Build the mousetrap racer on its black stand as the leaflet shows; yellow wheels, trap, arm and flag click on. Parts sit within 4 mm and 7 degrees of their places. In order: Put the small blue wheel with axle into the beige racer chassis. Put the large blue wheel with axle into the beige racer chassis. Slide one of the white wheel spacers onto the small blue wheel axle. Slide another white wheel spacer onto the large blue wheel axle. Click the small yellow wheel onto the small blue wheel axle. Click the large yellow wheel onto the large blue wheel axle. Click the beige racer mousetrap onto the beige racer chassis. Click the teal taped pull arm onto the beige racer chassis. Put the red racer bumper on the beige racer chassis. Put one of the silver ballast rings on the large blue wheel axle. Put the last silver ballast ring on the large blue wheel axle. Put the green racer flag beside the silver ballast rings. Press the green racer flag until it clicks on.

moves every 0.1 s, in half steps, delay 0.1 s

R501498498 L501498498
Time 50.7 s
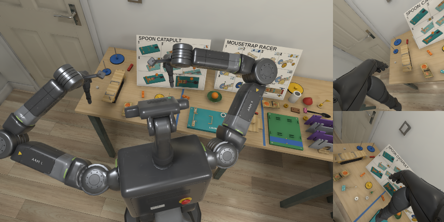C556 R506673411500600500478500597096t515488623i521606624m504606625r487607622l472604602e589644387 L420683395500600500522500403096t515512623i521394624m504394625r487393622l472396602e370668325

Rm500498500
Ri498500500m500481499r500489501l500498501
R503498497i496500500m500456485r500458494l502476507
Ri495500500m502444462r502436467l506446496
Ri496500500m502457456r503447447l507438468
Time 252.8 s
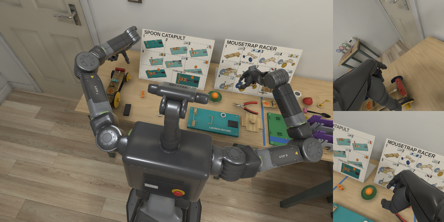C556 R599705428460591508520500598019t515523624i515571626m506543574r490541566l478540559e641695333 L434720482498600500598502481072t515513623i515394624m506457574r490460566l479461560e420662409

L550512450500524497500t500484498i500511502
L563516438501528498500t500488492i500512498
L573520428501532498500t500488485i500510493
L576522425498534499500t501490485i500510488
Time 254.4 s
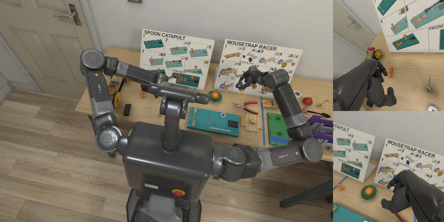C556 R599705427460591508520500598019t515523624i515571626m506543574r490541566l478540559e641695333 L486735434500600500555500417020t516478606i517430607m506456573r490460565l479461559e426659411

Li500498500
hold
Lt500501500
hold
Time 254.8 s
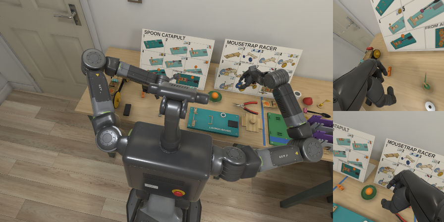C556 R599705428460591508520500598019t515523624i515571626m506543574r490541566l478540559e641695333 L487735433500600500555500416020t516478606i517428607m506456574r490460566l479461560e427659411

hold
L496498499
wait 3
B499500500
B492495501
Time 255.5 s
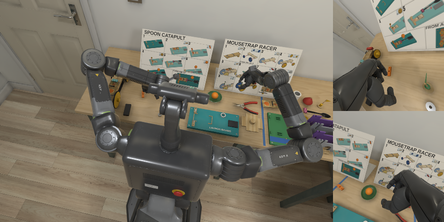C556 R599705428460591508520500598019t515523624i515571626m506543574r490541566l478540559e641695333 L487735433500600500555500416020t516478606i517428607m506456574r490460566l479461560e427659411

B479486503
B466478504
B459473505
B459473504
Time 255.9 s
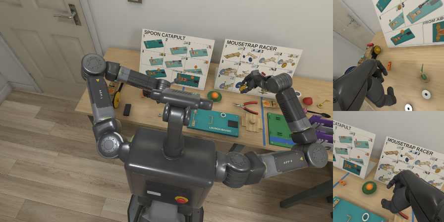C556 R602705419460591507519500598019t515523624i515571626m506543574r490541566l478540559e644695326 L489736423500600499555499417020t516478606i517428607m506456574r490460566l479461560e429659402

B467479504
B481488502
hold
hold
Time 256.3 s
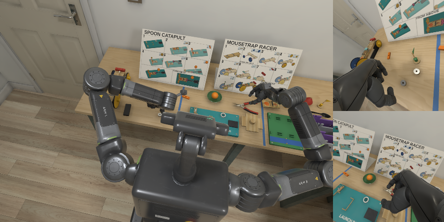C556 R607705404460591508519499598019t515523624i515571626m506543574r490541566l478540559e649695312 L494735408500600500556501417020t516478606i517428607m506456574r490460566l479461560e434659386

L496502507
hold
hold
hold
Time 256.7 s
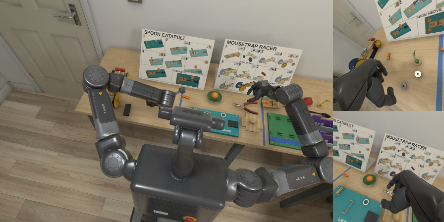C556 R606705407460591507518500598019t515523624i515571626m506543574r490541566l478540559e649695313 L493736411500600499556499417020t516478606i517428607m506456574r490460566l479461560e434659387

hold
L496500502500502500500
hold
hold
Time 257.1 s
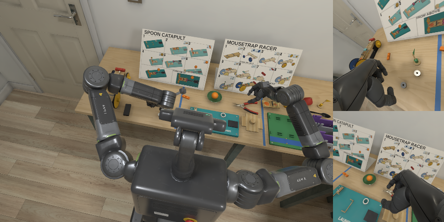C556 R606705406460591507518500598019t515523624i515571626m506543574r490541566l478540559e649695313 L493735410500600500555500417020t516478606i517428607m506456574r490460566l479461560e434659387

L498500499
L501516498
L504538501
L506564502
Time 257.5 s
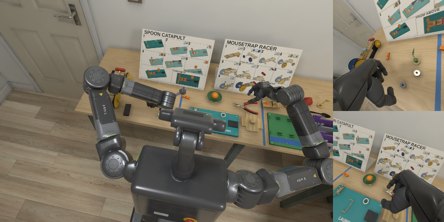C556 R606705406460591508518500598019t515523624i515571626m506543574r490541566l478540559e649695313 L494737410500600500555500417020t516478606i517428607m506456574r490460566l479461560e434660387

L509580505
L507578501e524544518
L503566500e522536514
L501546498e514524509
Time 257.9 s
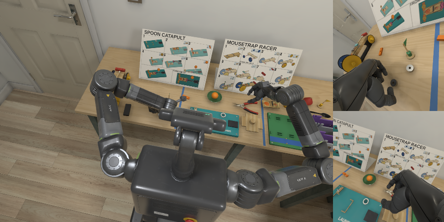C556 R606705406460591507518500598019t515523624i515571626m506543574r490541566l478540559e649695313 L496752411500600500555500417020t516478606i517428607m506456574r490460566l479461560e439668391

L498534499
L497514500
hold
hold
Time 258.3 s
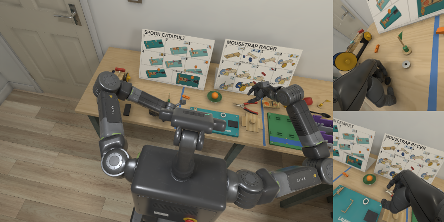C556 R606705406460591507518500598019t515523624i515571626m506543574r490541566l478540559e649695313 L496758411500600500555500417020t516478606i517428607m506456574r490460566l479461560e441672392

hold
Lt501497500i500502500
Lt501492500i501508501
Lt501489500i501511501
Lt500490500i501511501
Li500505500
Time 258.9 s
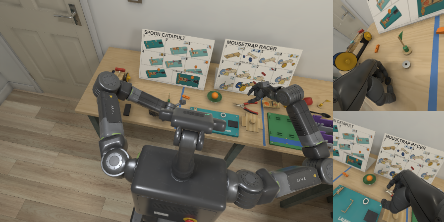C556 R606705406460591507518500598019t515523624i515571626m506543574r490541566l478540559e649695313 L496758411500600500555500417011t517471606i518435608m506456574r490460566l479461560e441672392

L500500497t500504499i500502498r500500499l500500499
Lt500501497i501505496m500500497r500500497l500500497
Lt501498496i502507495l501500497
Lt501498498i501503498m500500497r500500497
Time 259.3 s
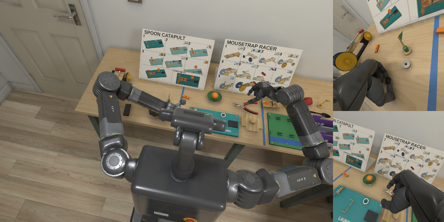C556 R606705406460591507518500598019t515523624i515571626m506543574r490541566l478540559e649695313 L496758411500600500555500417010t517472606i518438607m506456574r490460565l478461559e441672392

L498490499t501498500i500502501m500500497r500500497l501499498
L498478499t500499500i500503500m500500497l500500498
L497464500m500500497r500500497l500500498
L497454500t500498499i501505498m500500497l500500498
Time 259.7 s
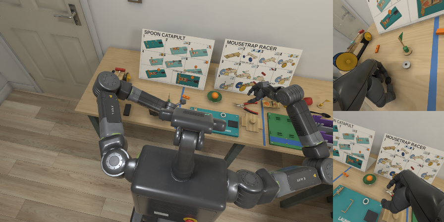C556 R606705406460591507518500598019t515523624i515571626m506543574r490541566l478540559e649695313 L496757411500600500555500417009t518471606i518438608m507456569r491460562l479460556e440672392

L497440500e488464490
L498434499m500499498r499499498e489462488
L498442499l500499499e489462488
L498456499
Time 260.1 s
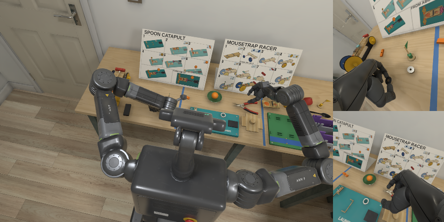C556 R606705406460591507518500598019t515523624i515571626m506543574r490541566l478540559e649695313 L496746411500600500555500417008t518470606i518438608m507456566r490460559l479460554e438665390

L497478497
hold
hold
hold
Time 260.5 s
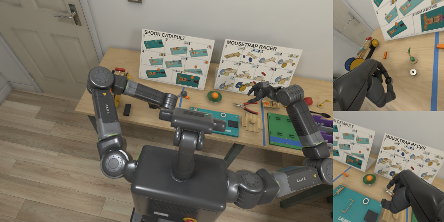C556 R606705406460591507518500598019t515523624i515571626m506543574r490541566l478540559e649695313 L496741411500600500555500417009t518470606i518438608m507455566r490459558l478459553e437662389

hold
L486482501501508498500
L473464504501518498500
L457446508501528498500
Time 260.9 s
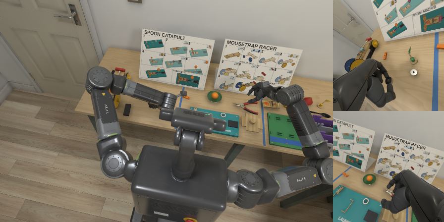C556 R607705406460591507518500598019t515523624i515571626m506543574r490541566l478540559e649695313 L494739412500600500553500415009t518470606i518438608m507455566r490459558l478459553e436662388

L450438510500536500500
L440440512500538500500
L436448514500540500500t499498499i501506498m500500499r500499499l500500499
L427464515501540498500i501505498e393514423
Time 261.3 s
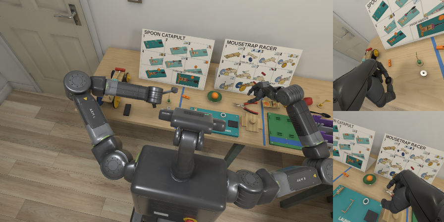C556 R606705406460591507518500598019t515523624i515571626m506543574r490541566l478540559e649695313 L484728414500600500531500405009t518470606i518438608m507455566r490459558l478459553e419658379

L421478517501538498500i501506498e401528419
L415490517500538500500t500497498m500500498r500499499l500499499e406542416
L414496519500538500500t500496498i501507497e415554415
L414498519500540500500t500495497i501508496r500499499e427556415
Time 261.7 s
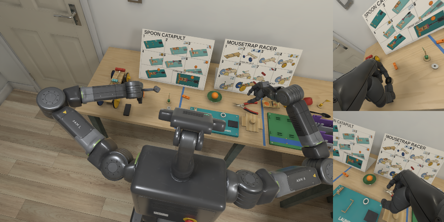C556 R606705406460591507518500598019t515523624i515571626m506543574r490541566l478540559e649695313 L469724417501600500505500400008t518470606i518438608m507455564r490458557l478459552e399663363

L411498519503540500500t500495497i501509495r500499499e440554416
L411498519502540501500t500494497e449556423
L414498519500538500500e465550436
L414502519500540500500t500495497
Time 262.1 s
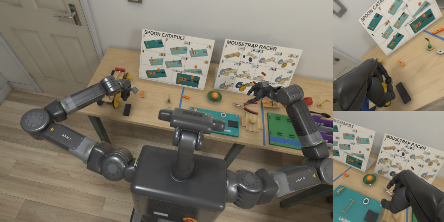C556 R606705406460591507518500598019t515523624i515571626m506543574r490541566l478540559e649695313 L451724421501600500478501402008t518470606i518438608m507455563r490457556l478458551e386674346

L414508519500540500500
L416518519502540501500
L422524518502538501500
L437524515502532501500
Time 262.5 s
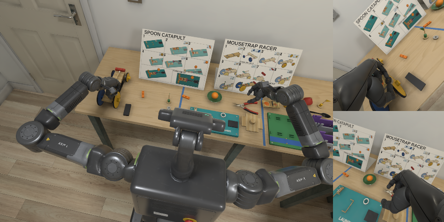C556 R606705406460591507518500598019t515523624i515571626m506543574r490541566l478540559e649695313 L434727425502600500453501412008t518470606i518438608m507455563r490457556l478458551e382681337

L454520511500524500500
L475510505500514500500
L492504501
Lt499497498i501507496l501500499
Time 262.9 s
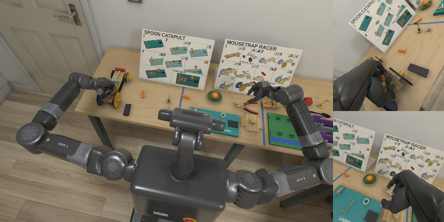C556 R606705406460591507518500598019t515523624i515571626m506543574r490541566l478540559e649695313 L426730427502600499441501419008t518470606i518438608m507455563r490457556l478458551e382683336

Lt499500499i501505498l501500500
Lt499499499m500500501r500500501
Lr500501501l500501501
hold
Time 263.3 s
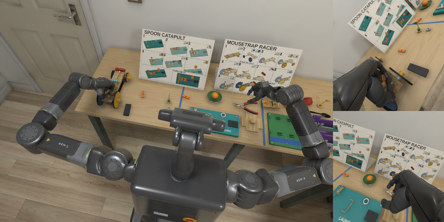C556 R606705406460591507518500598019t515523624i515571626m506543574r490541566l478540559e649695313 L426731427502600499441501419009t517470606i518438608m507455564r490457557l478458551e382683336

L504496498
hold
hold
hold
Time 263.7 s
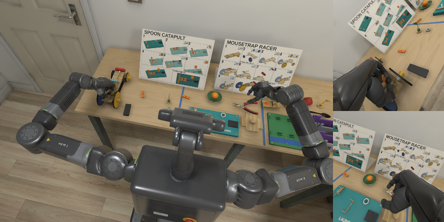C556 R606705406460591507518500598019t515523624i515571626m506543574r490541566l478540559e649695313 L427730427502600499441501419009t517470607i518438608m507455564r490458557l478459552e382682337

L498506496
L498512493
L498514493499500502500
L500510497
L501508498
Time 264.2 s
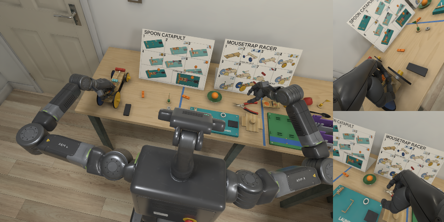C556 R606705406460591507518500598019t515523624i515571626m506543574r490541566l478540559e649695313 L426732426502600499441501419009t517470607i518438608m507455564r490458557l478459552e382683336

L501506498
L501502498
hold
hold
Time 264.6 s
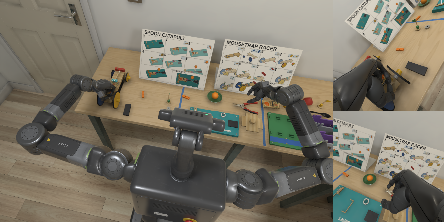C556 R606705406460591507518500598019t515523624i515571626m506543574r490541566l478540559e649695313 L426734426501600499441500419009t517470607i518438608m507455564r490458557l478459552e382683336

L501506498
L501516498
L501522498
L500522497
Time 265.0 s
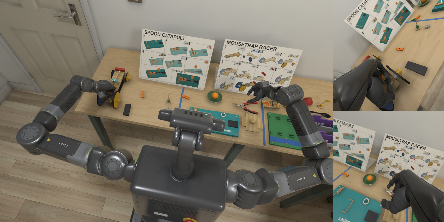C556 R606705406460591507518500598019t515523624i515571626m506543574r490541566l478540559e649695313 L427736426501600499441500419009t517470607i518438608m507455564r490458557l478459552e382683336

L498520499
L500518500
L501510498
L501502498
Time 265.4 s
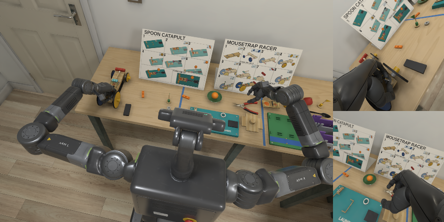C556 R606705406460591507518500598019t515523624i515571626m506543574r490541566l478540559e649695313 L426740426502600499441500419009t517470607i518438608m507455564r490458557l478459552e382683337

hold
hold
Lt500499499i500503499
Lt499500500i500501500
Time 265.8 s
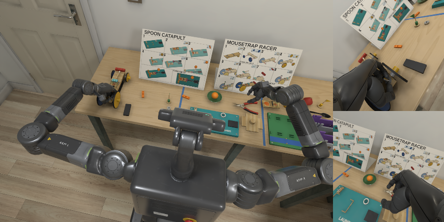C556 R606705406460591507518500598019t515523624i515571626m506543574r490541566l478540559e649695313 L426741426502600499441500419009t517470607i518438608m507455564r490458557l478459552e382683337

Lt500501500i500499500
Lt500502500i500498500
Lt500503500i500498500
Lt500503500i500497499
